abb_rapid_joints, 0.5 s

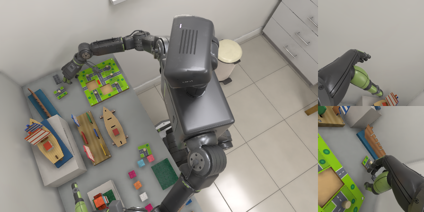R joints 14 48 -9 84 61 -48 -40, 537 -433 66, 25 -20 -95, 84 53 11, 29, tips 15 25 125, 24 69 125, 6 69 125, -10 41 64, -22 40 56. L joints 40 28 13 133 45 -85 75, 486 230 511, 59 -76 -29, -81 -53 -26, 96, tips 15 12 123, 21 -106 124, 4 -106 125, -13 -107 122, -28 -104 102. Torso joints 465. Base. Camera 217 274 1136, -10 -37 -93, -97 25 0
T_ROB_R: MoveAbsJ [14.4,48.4,-9.2,83.7,60.5,-47.9,-40.4], vmax, fine, tool0;
T_ROB_R: g_MoveTo 29.1;
T_ROB_R: Set_thumb [14.7,24.5,124.5];
T_ROB_R: Set_index [23.9,68.6,125.3];
T_ROB_R: Set_middle [6.3,68.7,125.3];
T_ROB_R: Set_ring [-10.0,40.6,64.0];
T_ROB_R: Set_little [-21.9,39.6,55.8];
T_ROB_L: MoveAbsJ [39.8,27.5,12.6,132.7,44.6,-84.6,75.3], vmax, fine, tool0;
T_ROB_L: g_MoveTo 96.0;
T_ROB_L: Set_thumb [15.0,12.0,123.1];
T_ROB_L: Set_index [21.1,-105.6,124.2];
T_ROB_L: Set_middle [4.0,-106.2,125.3];
T_ROB_L: Set_ring [-12.6,-106.9,121.5];
T_ROB_L: Set_little [-28.2,-104.4,102.2];
Set_torso [464.5];
Set_base [0.0,0.0,0.0];

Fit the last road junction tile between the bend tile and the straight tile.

T_ROB_R: MoveAbsJ [35.5,35.9,-21.2,65.9,43.3,-51.2,-37.0], vmax, fine, tool0;
T_ROB_R: g_MoveTo 29.2;
T_ROB_R: Set_thumb [14.8,24.4,124.8];
T_ROB_R: Set_index [24.2,68.8,125.3];
T_ROB_R: Set_middle [6.3,68.8,125.3];
T_ROB_R: Set_ring [-9.9,40.3,65.4];
T_ROB_R: Set_little [-21.7,39.6,58.9];
T_ROB_L: MoveAbsJ [39.8,27.6,12.8,133.0,44.7,-84.8,75.4], vmax, fine, tool0;
